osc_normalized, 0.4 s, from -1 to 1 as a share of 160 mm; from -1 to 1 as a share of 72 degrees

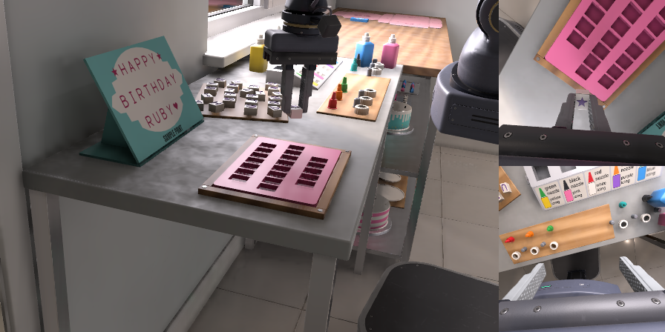R 365 -95 270, 0 0 -100, 0 -100 0, 110. L 341 442 78, 0 0 -100, 73 69 0, 19. Camera 16 1236 322, 42 -82 -39, -88 -48 6

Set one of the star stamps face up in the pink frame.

[0.000, 0.000, 0.000, 0.000, 0.000, 0.000, -1.00, -0.371, 0.489, -0.048, -0.003, -0.002, 0.454, 0.76]
